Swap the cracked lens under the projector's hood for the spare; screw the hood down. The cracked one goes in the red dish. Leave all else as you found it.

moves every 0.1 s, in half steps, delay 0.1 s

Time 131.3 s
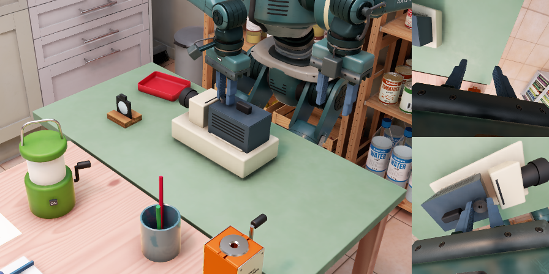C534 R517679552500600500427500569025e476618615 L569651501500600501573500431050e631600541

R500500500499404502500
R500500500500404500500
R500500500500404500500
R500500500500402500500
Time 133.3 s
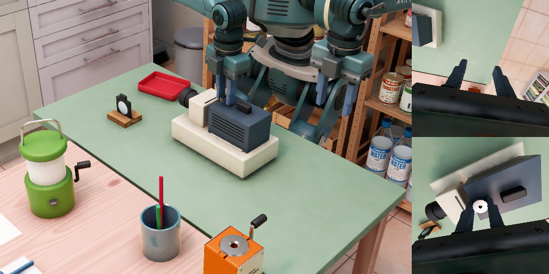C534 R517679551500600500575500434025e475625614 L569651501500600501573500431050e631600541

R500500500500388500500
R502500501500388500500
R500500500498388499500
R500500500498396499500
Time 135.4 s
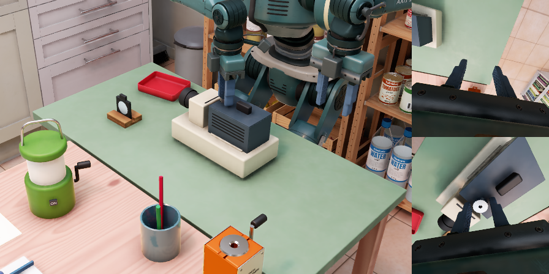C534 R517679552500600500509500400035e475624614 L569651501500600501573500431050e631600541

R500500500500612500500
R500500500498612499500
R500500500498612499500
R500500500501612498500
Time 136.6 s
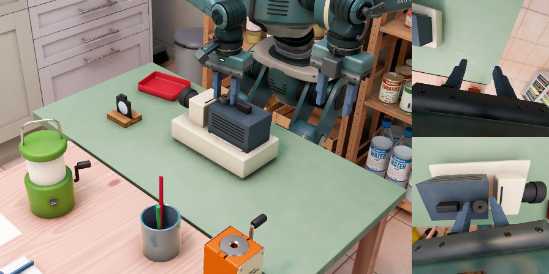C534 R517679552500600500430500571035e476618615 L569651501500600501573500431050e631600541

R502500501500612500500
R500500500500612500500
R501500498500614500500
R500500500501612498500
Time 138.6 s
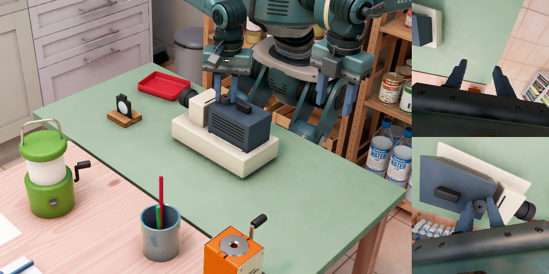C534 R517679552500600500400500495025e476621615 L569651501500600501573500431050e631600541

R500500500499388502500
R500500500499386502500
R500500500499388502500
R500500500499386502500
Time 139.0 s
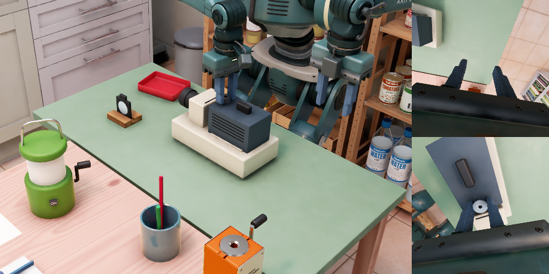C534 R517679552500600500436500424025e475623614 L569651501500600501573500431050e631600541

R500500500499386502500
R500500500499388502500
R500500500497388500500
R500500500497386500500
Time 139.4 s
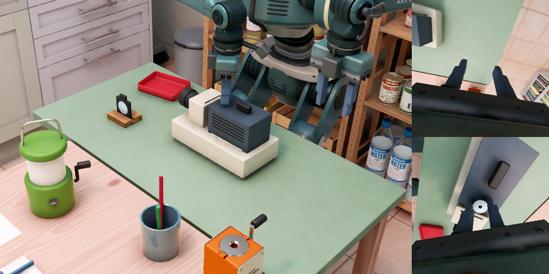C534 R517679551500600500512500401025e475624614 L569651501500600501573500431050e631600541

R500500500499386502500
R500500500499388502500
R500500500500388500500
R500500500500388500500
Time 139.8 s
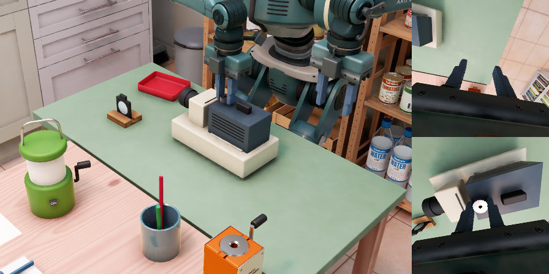C534 R517679551500600500582500442025e475625614 L569651501500600501573500431050e631600541

R500500500500388500500
R500500500500386500500
R500500500500392500500
R500500500500434500500
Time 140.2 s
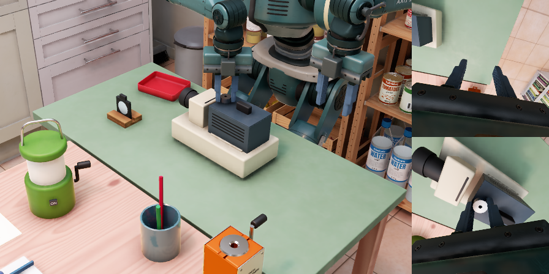C534 R517679551500600500598500521025e475626614 L569651501500600501573500431050e631600541

R500500500500476500500
hold
hold
R500500500500504500510
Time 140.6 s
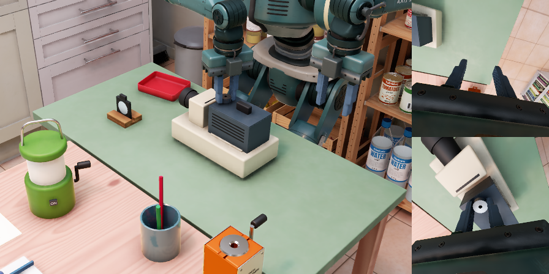C534 R517679551500600500592500540025e475627614 L569651501500600501573500431050e631600541

R500500500500514500500
R500500500500550500500
R500500500500588500500
R500500500500608500500
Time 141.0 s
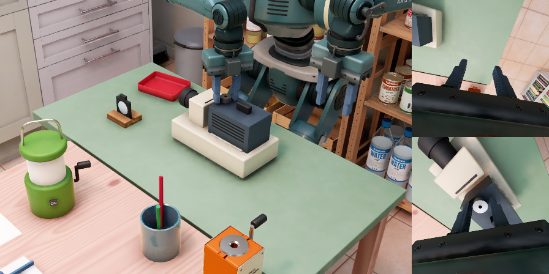C534 R517679551500600500599500516035e475626614 L569651501500600501573500431050e631600541

R500500500500610500500
R500500500500612500500
R502500501500612500500
R500500500500612497500
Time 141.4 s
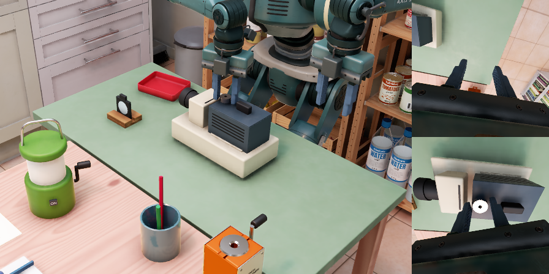C534 R517679551499600500579500439035e475625614 L569651501500600501573500431050e631600541

R500500500498612499500
R498500499500612500500
R500498500500612500500
R500500500501610498500
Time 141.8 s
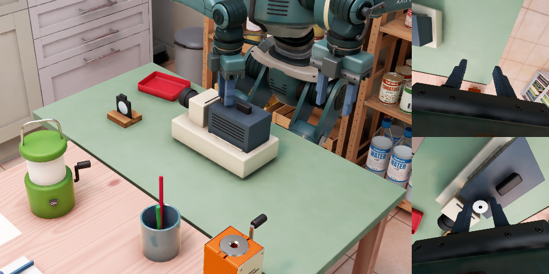C534 R517679551500600500510500400035e475624614 L569651501500600501573500431050e631600541

R500500500501612498500
R500500500500614500500
R500500500500614500500
R500500500500612500500
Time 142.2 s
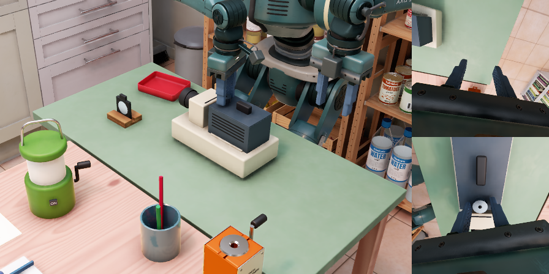C534 R517679551500600500433500425035e476623614 L569651501500600501573500431050e631600541

R500500500500610500500
R500500500498612499500
R500500500498612499500
R499500502501612498500
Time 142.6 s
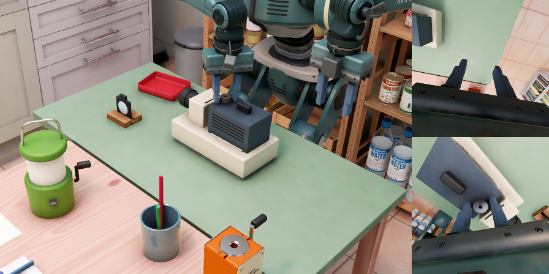C534 R517679551500600499400500498035e475621615 L569651501500600501573500431050e631600541

R500500500501610498500
R500500500500612500500
R500498500500614500500
R502500501501612498500e504482501
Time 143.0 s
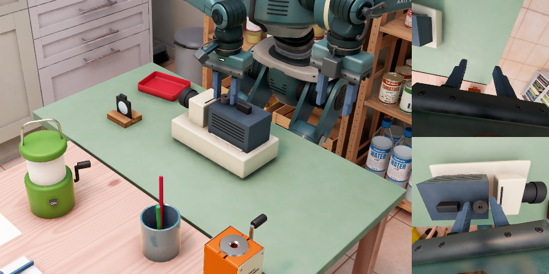C534 R517679551500600499430500571035e476619615 L569651501500600501573500431050e631600541

R500500500501612498500
R501500498500610500500
R500500500500612500500
R502500501501612498500
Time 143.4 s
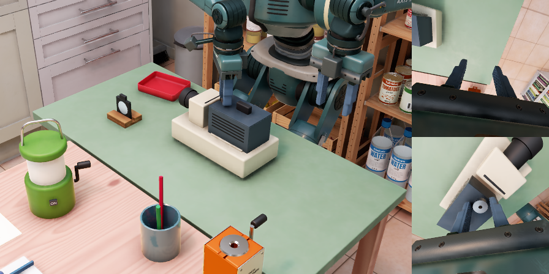C534 R517679551500600500504500600035e477615615 L569651501500600501573500431050e631600541

R500500500501606498484
R500500500500570500500
R500500500500522500500
R500500500500462500500
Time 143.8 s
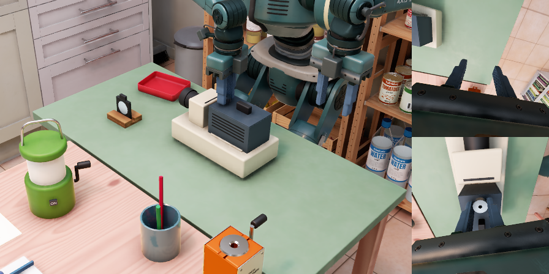C534 R517679551500600500561500579024e478614615 L569651501500600501573500431050e631600541

R500500500500414500492
R500500500500390500500
R500500500499388502500
R500500500499386502500
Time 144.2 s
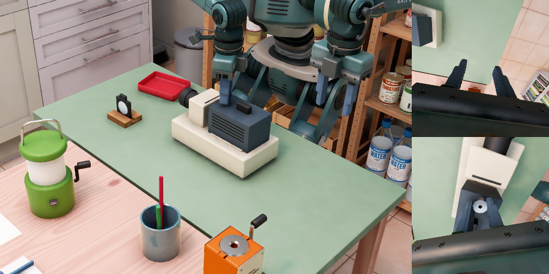C534 R517679552500600500504500600024e477616615 L569651501500600501573500431050e631600541

R500500500499388502500
R500500500499386502500
R500500500499386502500
R500500500499386502500
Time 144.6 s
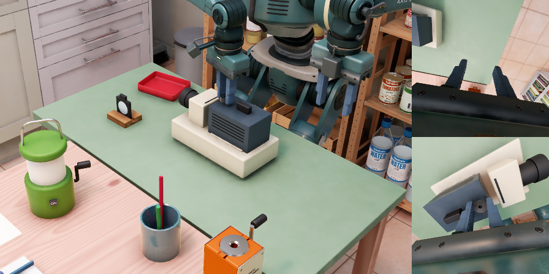C534 R517679552500600500430500571024e476619615 L569651501500600501573500431050e631600541

R500500500499386502500
R500500500499386502500
R500500500499388502500
R500500500499388502500
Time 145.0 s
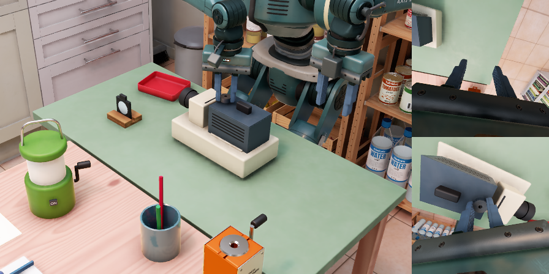C534 R517679552500600500400500506024e476621615 L569651501500600501573500431050e631600541

R500500500499386502500
R500500500499386502500
R500500500499388502500
R500500500499388502500
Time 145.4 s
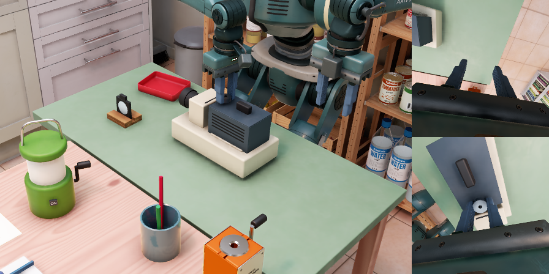C534 R517678552500600500436500423024e475623614 L569651501500600501573500431050e631600541

R500500500499388502500
R500500500497386500500
R500500500497386500500
R500500500497388500500
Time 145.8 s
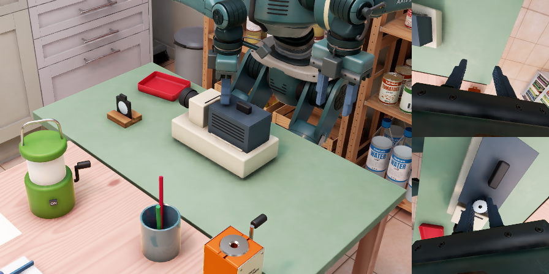C534 R517678551500600500502500400024e475624614 L569651501500600501573500431050e631600541

R500500500497386500500
R500500500500384500500
R500500500500386500500
R500500500500388500500
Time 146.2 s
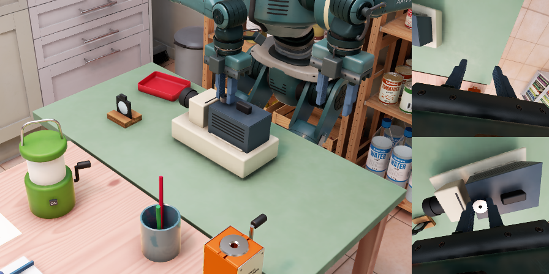C534 R517678551500600500582500442024e475625614 L569651501500600501573500431050e631600541

R500500500500386500500
R500500500500388500500
R500500500500396500500
R500500500500434500500
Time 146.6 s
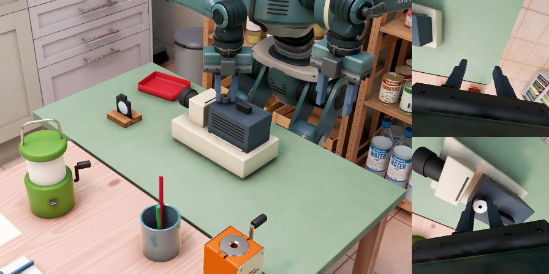C534 R517678551500600500598500520024e475626614 L569651501500600501573500431050e631600541

R500500500500474500500
hold
hold
R500500500500504500511
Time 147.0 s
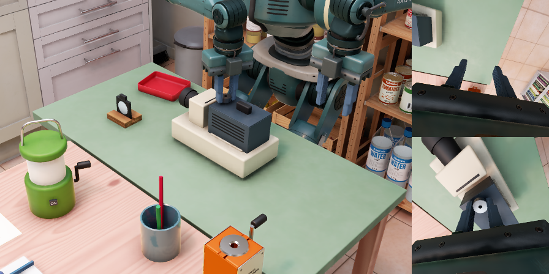C534 R517678551500600500592500540024e475626614 L569651501500600501573500431050e631600541

R500500500500514500500
R500500500500550500500
R500500500500588500500
R500500500500606500500
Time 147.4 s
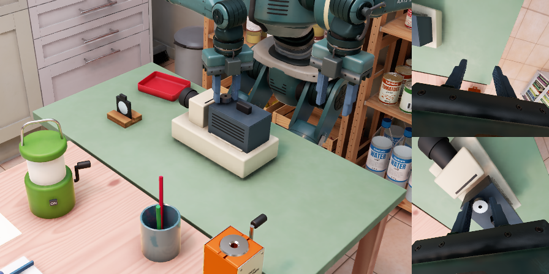C534 R517678551500600500599500516035e475626614 L569651501500600501573500431050e631600541

R500500500500612500500
R500500500500612500500
R500500500500612500500
R500500500498612499500
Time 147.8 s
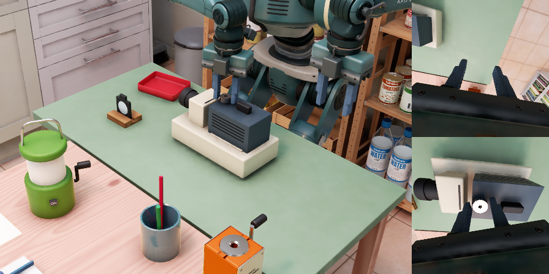C534 R517678551500600500585500447035e475625614 L569651501500600501573500431050e631600541

R500500500498612499500
R500500500501612498500
R500500500501612498500
R500500500500612500500
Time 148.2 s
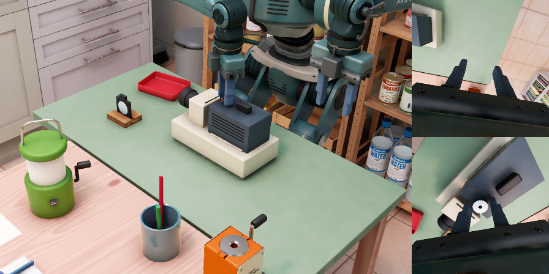C534 R517678551500600500510500400035e475624614 L569651501500600501573500431050e631600541

R500500500500612500500
R500500500500612500500
R500500500500612500500
R500500500500612500500
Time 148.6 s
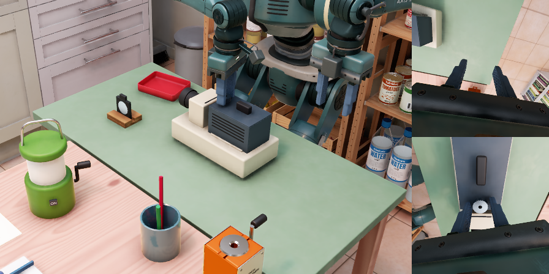C534 R517678551500600500434500425035e476623614 L569651501500600501573500431050e631600541

R500500500498612499500
R500498500498612499500
R500498500501612498500
R500500500501612498500
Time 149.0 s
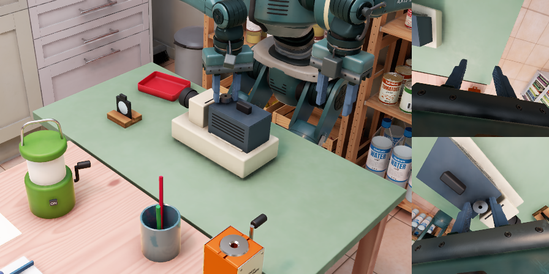C534 R517678551500600499401500487035e475621615 L569651501500600501573500431050e631600541

R500502500500612500500
R500500500500612500500
R502498501500612500500
R502500501501612498500e503484503
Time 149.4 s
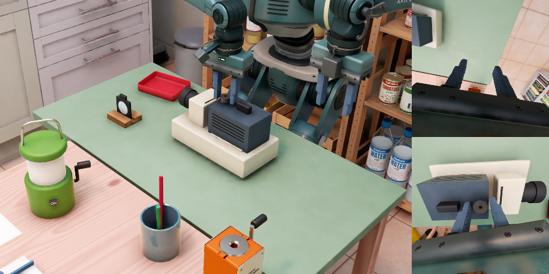C534 R517678551500600500423500564035e476620615 L569651501500600501573500431050e631600541

R500502500501612498500
R498500499500612500500
R500500500500610500500
R502500501500612500500
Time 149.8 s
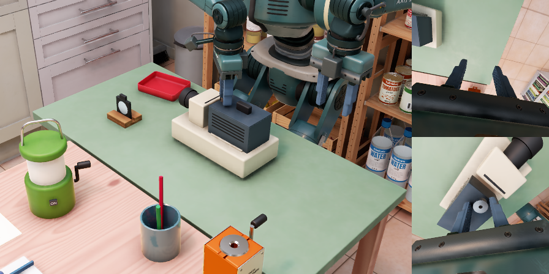C534 R517678551500600500505500600035e477616615 L569651501500600501573500431050e631600541

R500500500500604500484
R500500500501568498500
R500498500500524500500
R500498500500462500500
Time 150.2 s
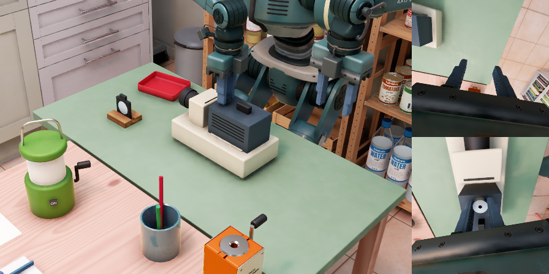C534 R517678551500600500561500579025e478614615 L569651501500600501573500431050e631600541

R500498500500414500500
R500498500500392500500
R500500500500388500490
R500498500500388500500
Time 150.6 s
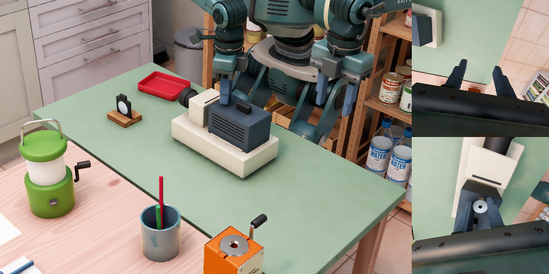C534 R517678552500600500505500600025e477617615 L569651501500600501573500431050e631600541

R500498500500386500500
R500500500499386502500
R500500500499388502500
R500500500500388500500
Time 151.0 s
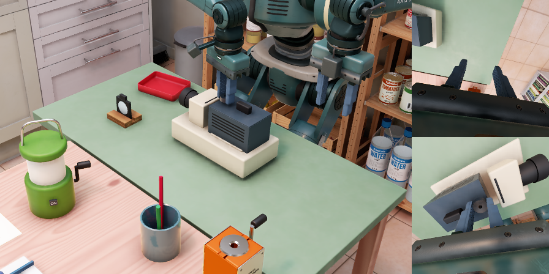C534 R517678552500600500429500571025e476619615 L569651501500600501573500431050e631600541

R500500500500388500500
R500500500500386500500
R500500500500384500500
R500500500500386500500
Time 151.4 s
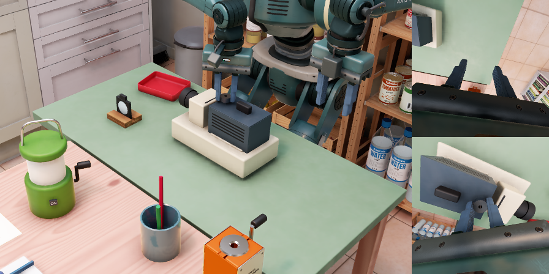C534 R517678552500600500400500507025e476621614 L569651501500600501573500431050e631600541

R500500500500386500500
R500500500499388502500
R501500498497388500500
R501500498500388500500
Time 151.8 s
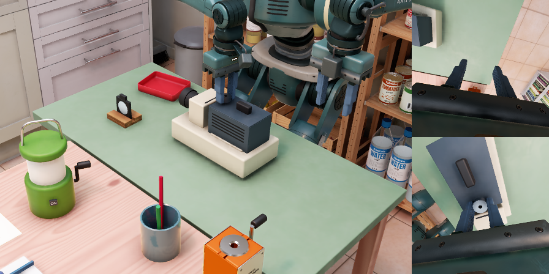C534 R517678552500600500435500424025e475623614 L569651501500600501573500431050e631600541

R501500498500386500500
R501500498499386502500
R500500500499388502500
R500500500500388500500
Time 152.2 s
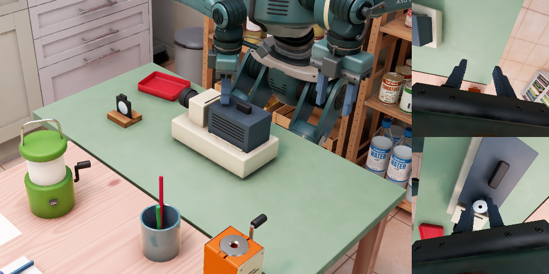C534 R517678551500600500513500401025e475624614 L569651501500600501573500431050e631600541

R500500500500388500500
R500500500500386500500
R500500500500386500500
R500498500500388500500
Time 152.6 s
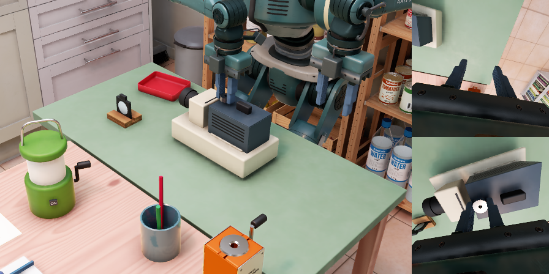C534 R517678551500600500582500442025e475626614 L569651501500600501573500431050e631600541

R500498500499388502500
R500498500499386502500
R500498500500394500500
R500498500500432500500
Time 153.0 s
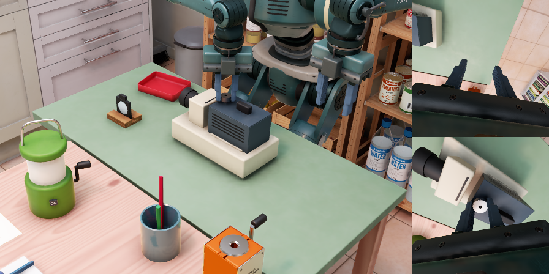C534 R517678551500600500598500520025e475626614 L569651501500600501573500431050e631600541

R500498500500474500500
hold
hold
hold
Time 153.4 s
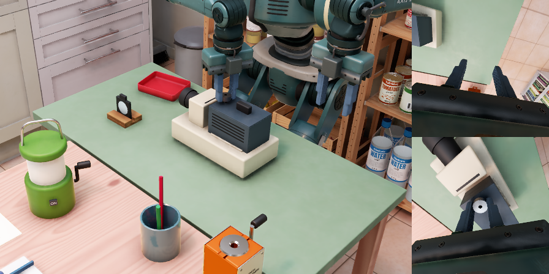C534 R517678551500600500592500539025e475626614 L569651501500600501573500431050e631600541

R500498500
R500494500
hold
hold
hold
